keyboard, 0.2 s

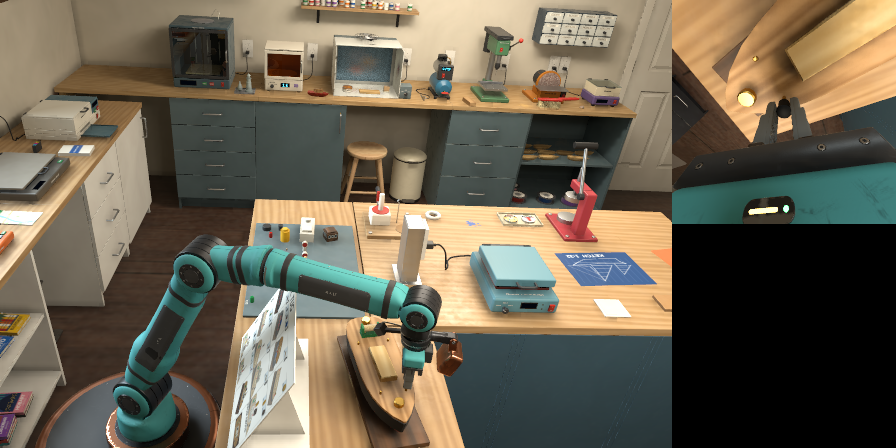R 238 1000 969, 0 100 0, 12 0 99, 19. Base. Camera 1127, 3 51 86, 100 -6 0

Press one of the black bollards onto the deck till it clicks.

> f2 x9
